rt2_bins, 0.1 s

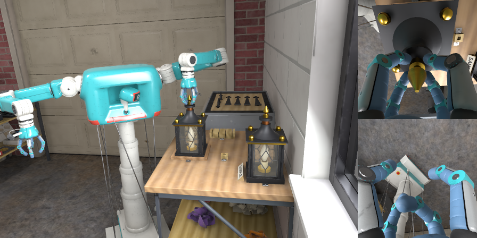R 304 -468 144, 1 1 -100, -100 -6 -1, 15, tips 0 -46 123, 30 0 123, 0 -17 79, -29 0 123. L 330 304 289, 0 0 -100, -19 98 0, 28, tips 0 21 123, 21 0 123, 0 -21 123, -21 0 123. Base. Camera 1678 -167 645, -91 28 -30, 31 95 -6

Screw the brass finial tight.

0 128 128 128 128 128 128 225 128 128 128 128 128 128 128 128 128 128 128 128 128 128 128 128 128 126 213 128 126 128 125 128 128 128 130 128 130 128 128 128 128 128
